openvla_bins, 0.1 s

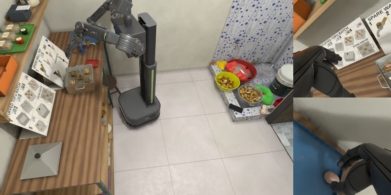R -570 -726 2079, 0 60 80, -6 -80 60, 30, tips 13 18 104, 20 61 105, 5 61 105, -9 34 55, -18 33 50. L -475 -291 1262, 0 60 80, 91 -34 25, 81, tips 13 10 103, 18 -89 104, 3 -90 105, -11 -90 102, -24 -88 86. Base. Camera 1266, 0 -60 -80

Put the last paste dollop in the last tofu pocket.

129 131 132 128 125 123 96 128 128 128 128 128 128 128 128 128 128 128 128 128 128 128 128 128 128 128 128 128 255 128 128 128 128 128 128 128 128 128 128 128 128 128 128 128 128 128 128
